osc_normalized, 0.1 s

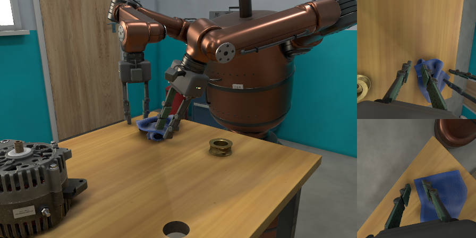R 690 -59 784, 0 0 -100, -82 57 0, 40. L 752 123 808, 15 -37 -91, -22 -91 34, 33. Camera 1341 660 1103, -73 -61 -32, -64 77 0

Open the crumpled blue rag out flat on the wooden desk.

[0.000, 0.000, 0.000, 0.000, 0.000, 0.000, 0.42, 0.002, 0.003, -0.006, -0.091, 0.026, 0.034, 0.52]
